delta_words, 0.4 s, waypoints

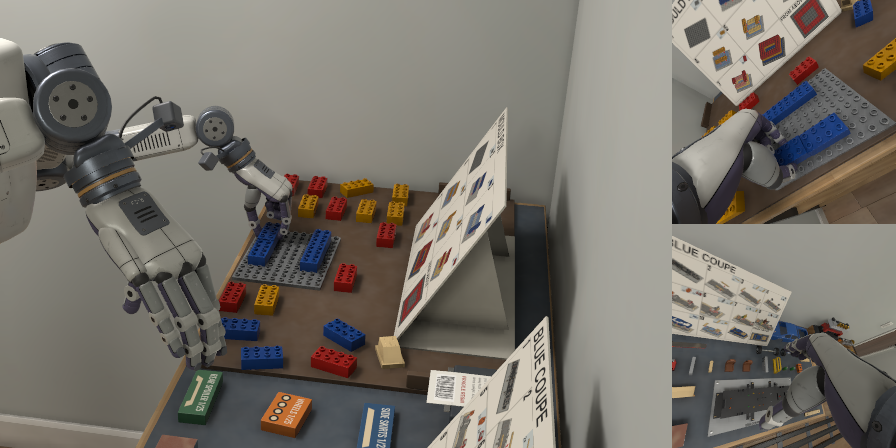R -147 519 796, 0 100 0, 77 0 -63, 96, tips 15 -12 123, 21 106 124, 4 106 125, -13 107 122, -28 104 102. L -103 845 1619, 1 100 -1, -98 1 20, 15, tips 15 -26 124, 15 -67 126, 7 -44 68, -10 -41 61, -21 -40 55. Base. Camera 1742, 1 45 89, 100 -2 0

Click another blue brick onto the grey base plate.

R right 0 L down 18 ccw 1 close 15t504463485i506536483m500500496r500499496l500499498 B500500500
